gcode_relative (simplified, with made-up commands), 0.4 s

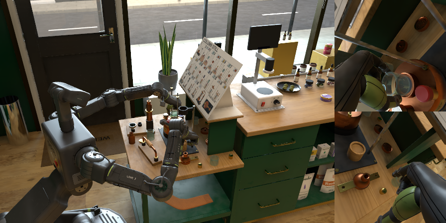R 521 -278 152, 0 0 -100, 96 26 0, 72, tips 15 -12 123, 15 106 124, 6 44 75, -10 40 67, -21 39 59. L 676 32 157, 12 22 -97, -88 47 0, 29, tips 14 -17 124, 15 -75 125, 7 -45 62, -10 -43 56, -22 -42 51. Base. Camera -263 -1205 1074, 50 70 -50, 81 -59 -1

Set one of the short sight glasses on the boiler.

T2 G91 G1 X0.0 Y-0.7 Z-9.2 A0.0 B0.0 C0.0 S13.1
